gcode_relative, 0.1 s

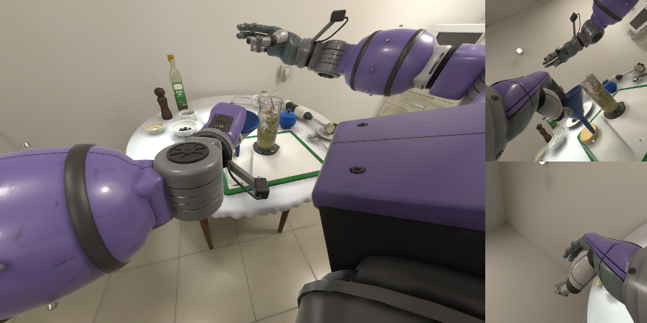R 432 -509 1143, 64 76 7, 74 -64 18, 60, tips 15 9 124, 24 84 126, 6 84 125, -10 40 66. L 365 -349 962, 36 -62 -70, -19 68 -71, 0, tips 15 -40 124, 21 -53 125, 4 -53 126, -12 -58 121. Camera 173 -73 1157, 41 -66 -64, -85 -53 0

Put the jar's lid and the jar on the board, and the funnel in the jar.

T1 G91 G1 X0.0 Y0.0 Z0.0 A0.0 B0.0 C0.0 S60.4
T2 G91 G1 X-0.3 Y-0.3 Z-12.6
